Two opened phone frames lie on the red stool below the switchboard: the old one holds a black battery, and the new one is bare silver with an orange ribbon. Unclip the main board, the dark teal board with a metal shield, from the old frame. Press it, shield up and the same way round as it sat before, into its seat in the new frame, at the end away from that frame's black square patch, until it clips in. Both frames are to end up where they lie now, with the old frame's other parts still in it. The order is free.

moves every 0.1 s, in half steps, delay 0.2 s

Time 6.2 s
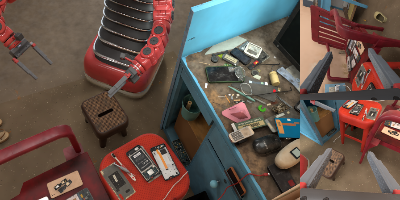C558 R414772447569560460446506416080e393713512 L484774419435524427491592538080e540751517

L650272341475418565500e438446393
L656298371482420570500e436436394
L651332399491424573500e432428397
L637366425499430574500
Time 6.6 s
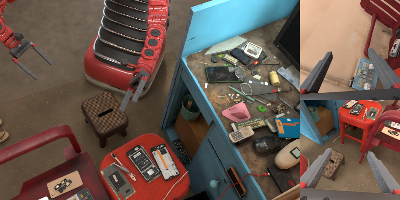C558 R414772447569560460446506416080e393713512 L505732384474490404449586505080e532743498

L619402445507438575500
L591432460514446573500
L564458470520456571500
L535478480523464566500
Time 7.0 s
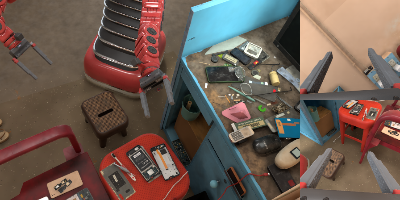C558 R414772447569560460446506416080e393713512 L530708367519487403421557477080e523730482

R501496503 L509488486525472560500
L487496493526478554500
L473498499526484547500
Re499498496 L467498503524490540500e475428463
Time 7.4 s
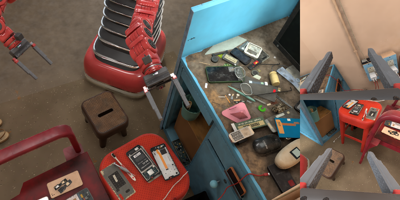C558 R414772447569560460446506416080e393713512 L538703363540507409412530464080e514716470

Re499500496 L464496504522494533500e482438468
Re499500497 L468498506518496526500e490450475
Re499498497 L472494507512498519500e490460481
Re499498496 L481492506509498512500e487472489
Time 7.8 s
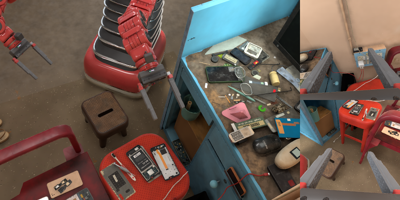C558 R414772447569560461446506416080e393713513 L534703362542531415410511459080e508704464

R501496503e498490493 L492496506506500506500e488488492
Le481496493
R499496502 L502494501
L501496503
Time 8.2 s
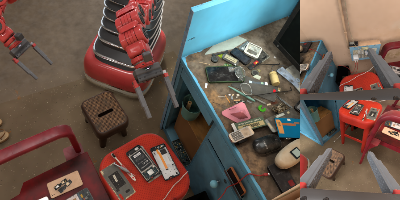C558 R414772447570560461447507416080e393714512 L529703363540542418409505458080e509698462

L504498501
R502496501
R502500501 L504500501
R501506503e498504495 L501506503e494508498
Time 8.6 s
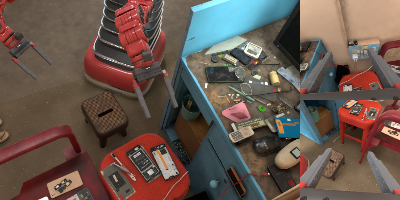C558 R414772447569560460446506416080e393713513 L529703363539542418409504459080e507698462

R501514503e499514497 L499514502e494518498
R501522503e498524499 L499522502e492526497
R502528501e499530497 L501526503e488534498
R501536503e499536497 L499536502e488542498
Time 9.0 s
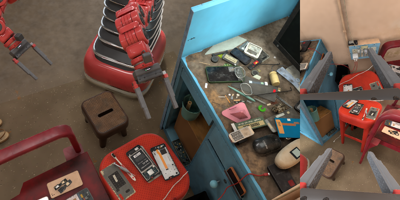C558 R414773447569560460446506416080e393714512 L529704363539542418409504458080e508700462

R501546503e499546497 L501544503e490550499
R499552502e499552497 L502552501e490556499
R502558501e498556495 L502558501e489562500
R501564503e496556492 L502566501e487566500
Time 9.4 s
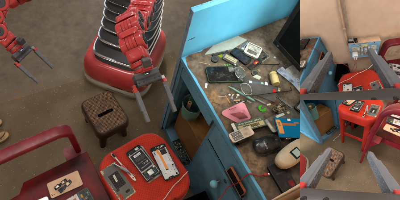C558 R414780447569560461446507416080e393721512 L529711363539542418409504458080e508706462

R501568503e496554492 L502568501e489568502
R501566503e496554492 L501566503e489566502
R502556501e498554495 L501558503e487562500
R501554503e499554496 L501556503e485562499
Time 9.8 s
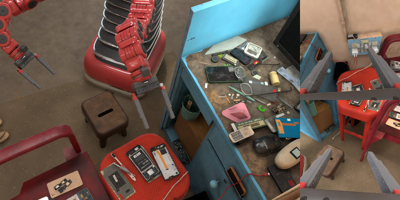C558 R414791447569560461446507416080e393731512 L529722363540542419409504458080e508717462

R501554503e499554497 L499554502e484560498
R501554503e499554497 L502554501e486560497
R502554501e499556497 L504552501e488558498
R502554501e499554497 L504554501e488560498
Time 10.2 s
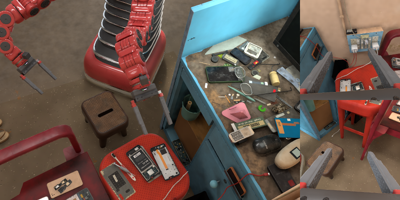C558 R414802447569560460446506416080e392741511 L529733363540542418409504458080e508727462

R502554501e499554497 L501554503e487560500
R501556503e499554497 L502556501e487560500
R501556503e499554497 L502556501e487560500
R501552503e499554497 L502552501e486560497
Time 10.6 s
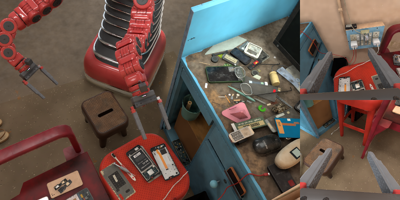C558 R414812447569560460446506416080e392751511 L529742363540542419409504458080e508737462

R501552503e499554497 L499554502e484560498
R501554503e499554497 L501554503e485560499
R502556501e499554497 L499556502e487560500
R502556501e499554496 L504556501e487562500
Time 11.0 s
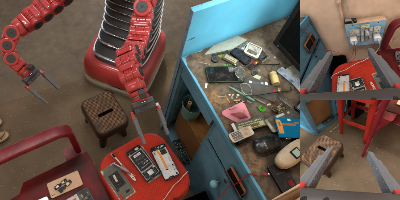C558 R414822447569560461447506416080e393761511 L529752363540542419409504458080e508747462

R502556501e499554497 L500556500e485562499
R499556502e499556497 L502554501e485562499
R501554503e499556497 L502554501e485560499
R501554503e498556499 L504554501e488560498
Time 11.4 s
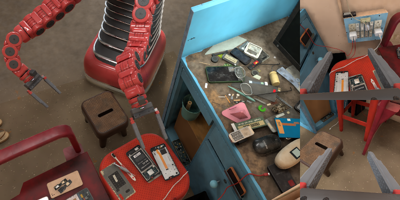C558 R414832447569560461446506416080e393771511 L529763363540542419409504458080e509757462

R502552501e499556497 L499552502e487560500
R502554501e499554497 L502554501e485560499
R499552502e499554497 L502552501e488558498
R501554503e499554497 L500554500e487560500
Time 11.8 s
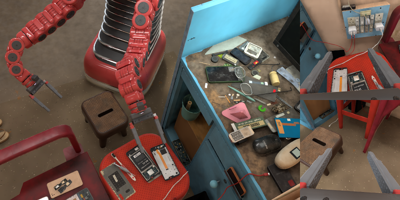C558 R414842447569560461447507416080e393781511 L529773363540542419409505458080e508767462

R501556503e499556497 L504554501e487562500
R502554501e499556497 L502554501e487560500
R500556500e499556497 L501556503e487562500
R500554500e499556497 L499556502e487562500
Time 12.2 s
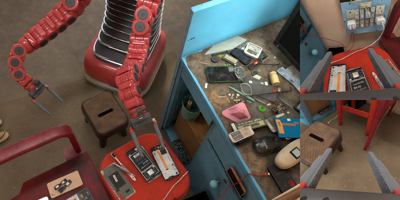C558 R414852447569560461446506416080e393791511 L529782363540542418409504458080e508777462

R501554503e499556497 L502554501e487560500
R501550503e500556500 L500552500e488558498
R501546503e501556503 L500546500e488554498
R502540501e501554503 L504540501e486550497
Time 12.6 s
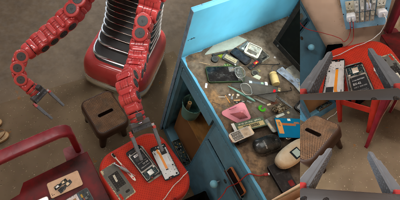C558 R414861447569560460446506416080e392801511 L529791363540542419409504458080e508787462

R500532500e500542500 L502532501
R500524500e499528497 L501522503
R500514500e496514499 L502514501e486524497
R502508501 Le481516500
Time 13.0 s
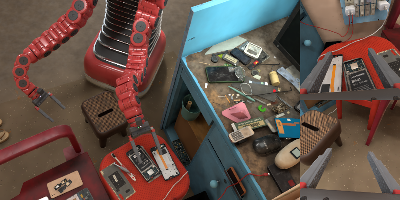C558 R414870447569560461447506416080e393810512 L529800363539542418409504458080e509795462

L502502501e485508499
Le491502501
Le492502499
R502498501 L501498503e489504500
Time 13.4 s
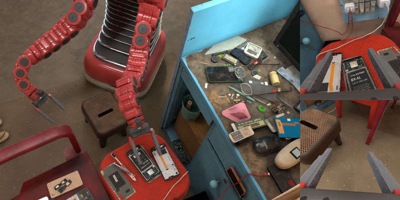C558 R414872447569560461446506416080e393813512 L529803363539542418409504458080e508798461

L502498501e489504500
hold
hold
hold
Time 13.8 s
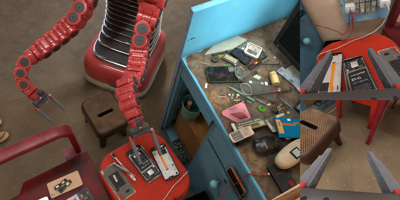C558 R414872447569560461447506416080e393813512 L529802363540542418409504458080e508798462

R502506501e499506497 L501506503e500508500
R502522501e499520497 L501520503e500524500
R499540502e499538496 L502540501e492544499
R500552500e499550496 L500550500e494556500
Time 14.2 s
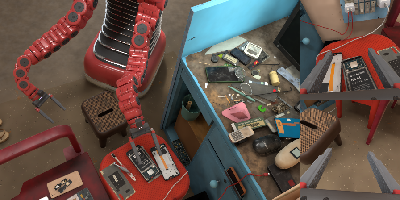C558 R414872447569560460446506416080e393813512 L529803363539542418409504459080e508798462

R500556500e499554497 L499542502e504554499
R502550501e500556500 L499540504e508554496
R502536501e499542502 L501536503e511546493
Re500522500 Le522526493
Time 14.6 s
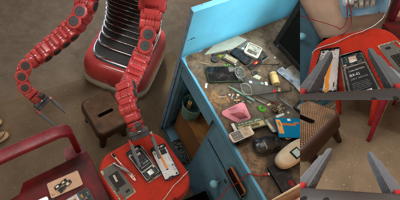C558 R414881447569560460446507416080e392821512 L529811363539542418409504459080e505806462

Le524510493
Le524502493
L500498500e524502493
Le524504493
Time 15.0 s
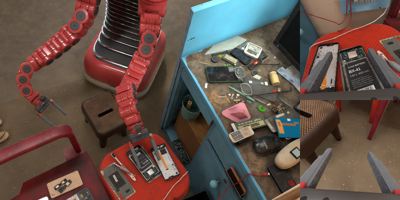C558 R414885447569560461447506416080e393826512 L529816363539542418409504459080e505811462

Le524504493
R502498501
hold
L500500500500498500470
L503508497
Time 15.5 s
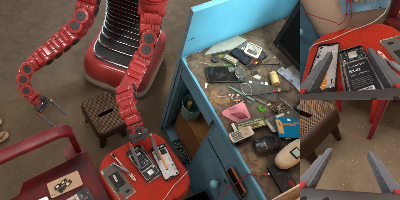C558 R414885447569560460446506416080e393826512 L529816363539542418409504459080e505811462

L505514491499498502500
L508520490497498501500
L505520491
L504516495498498499500
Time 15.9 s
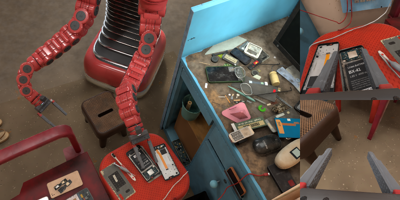C558 R414885447569560460446506416080e393826512 L530817362540542419409504458051e506811462

L501512498
L500510500
L502510501
L502510501
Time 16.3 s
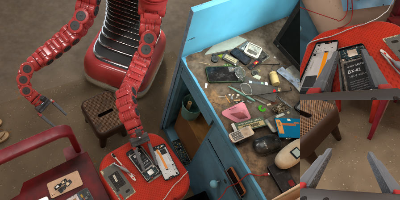C558 R414885447569560460446506416080e393826512 L530821361541542419410504456050e506813461

L502512501
L499510502
L499508502
hold
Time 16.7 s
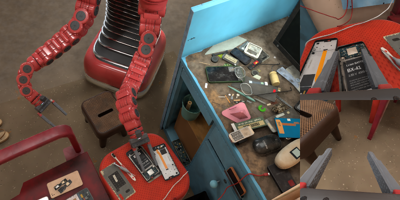C558 R414885447569560460446506416080e393826512 L530823361541541419410504456050e506814462

hold
L501510498503488503500
L501510496503476503500
L504510495503468503500
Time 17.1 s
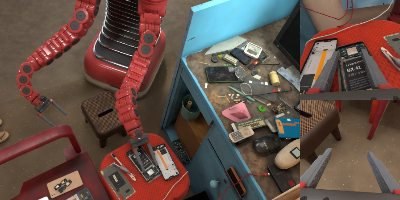C558 R414885447569560460446506416080e393826512 L530823361541541419410504456050e506815462

L505510498502468501500
L507510498502478501500
R500498500 L504508499
L504504501501500503500
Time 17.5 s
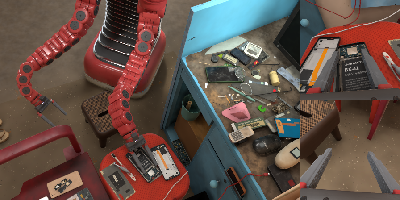C558 R414885447569560460446506416080e393826512 L530823360555541427419504441050e501809458

L503498503501506504500
L503490503499508504500
L500484500499504504514
L489484490502502505500
